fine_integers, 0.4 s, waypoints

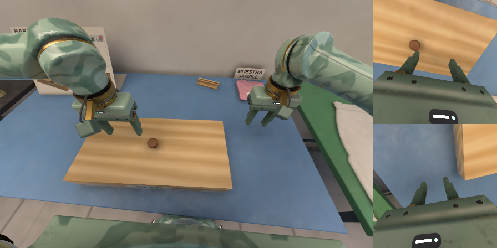R 447 -206 144, -1 0 -100, 3 100 0, 41. L 363 194 176, 1 0 -100, -3 100 0, 74. Base. Head 4 54. Camera 172 5 486, 59 4 -81, 7 -100 0
44663,-20582,14361,-490,-31338,-62,4122,36285,19405,17578,-459,31342,-71,7421,0,0,0,691,9413

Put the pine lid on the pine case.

44677,-20595,14357,-490,-31340,-47,4122,35994,25186,19430,-441,31337,7,7821,10,-7,0,671,9409
